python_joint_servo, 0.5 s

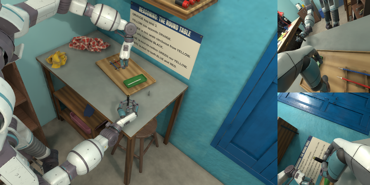R joints 16 10 -42 85 0 20 109, 570 193 105, 13 96 25, 99 -14 2, 0, tips 24 42 134, 27 68 136, 8 56 79. L joints 83 66 -97 74 115 -70 -114, 612 546 100, 16 18 -97, 36 91 22, 32, tips 24 -22 136, 23 -95 142, 9 -54 93. Torso joints 557. Base. Camera 368 -681 1110, 20 67 -72, 98 -20 8
right.servo_j([0.275, 0.177, -0.734, 1.478, 0.008, 0.346, 1.903])
right.gripper.move(0.000)
right.move_thumb(0.024, 0.042, 0.134)
right.move_index(0.027, 0.068, 0.136)
right.move_middle(0.008, 0.056, 0.079)
left.servo_j([1.451, 1.147, -1.701, 1.298, 2.015, -1.221, -1.989])
left.gripper.move(0.032)
left.move_thumb(0.024, -0.022, 0.136)
left.move_index(0.023, -0.095, 0.142)
left.move_middle(0.009, -0.054, 0.093)
torso.move(0.557)
base.move(0.000, 0.000, 0.000)

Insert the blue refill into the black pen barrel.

right.servo_j([0.274, 0.176, -0.733, 1.478, 0.008, 0.346, 1.903])
right.move_thumb(0.026, 0.053, 0.130)
right.move_index(0.029, 0.057, 0.128)
left.servo_j([1.443, 1.195, -1.744, 1.383, 1.802, -1.313, -2.390])
left.gripper.move(0.012)
left.move_thumb(0.024, -0.034, 0.133)
left.move_index(0.026, -0.080, 0.135)
